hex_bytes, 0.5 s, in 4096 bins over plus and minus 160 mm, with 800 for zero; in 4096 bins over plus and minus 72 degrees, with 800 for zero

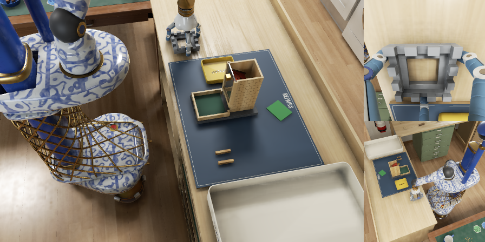R 21 902 971, 0 100 0, 94 0 -33, 121, tips 0 -75 147, 60 34 147, -54 31 148. Base. Camera 1769, 1 84 54, 100 -1 0

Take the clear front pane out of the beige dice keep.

7F380362080080080010B8008198027FC8088027CF81B7FA800800800
